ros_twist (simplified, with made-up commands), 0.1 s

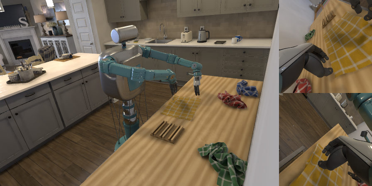R 444 101 946, 5 -2 -100, -13 99 -2, 30, tips 15 24 124, 21 70 125, 4 69 125. L 616 190 934, 12 3 -99, -32 95 -1, 30, tips 15 -24 124, 21 -69 125, 4 -69 125. Base. Camera 1045 -1141 1616, -56 71 -43, 81 57 -11

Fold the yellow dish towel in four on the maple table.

right_twist: {linear: {x: -0.036, y: 0.153, z: -0.055}, angular: {x: -0.08, y: 0.15, z: 0.02}}
right_gripper: {position: 0.030}
right_thumb: {thumb_x: 0.000, thumb_y: 0.000, thumb_z: 0.000}
right_index: {index_x: 0.000, index_y: 0.000, index_z: 0.000}
right_middle: {middle_x: 0.000, middle_y: 0.000, middle_z: 0.000}
left_twist: {linear: {x: -0.003, y: 0.004, z: -0.046}, angular: {x: 0.08, y: 0.00, z: -0.46}}
left_gripper: {position: 0.030}
left_thumb: {thumb_x: 0.000, thumb_y: 0.000, thumb_z: 0.000}
left_index: {index_x: 0.000, index_y: 0.000, index_z: 0.000}
left_middle: {middle_x: 0.000, middle_y: 0.000, middle_z: 0.000}
cmd_vel: {linear: {x: 0.000, y: 0.000}, angular: {z: 0.00}}
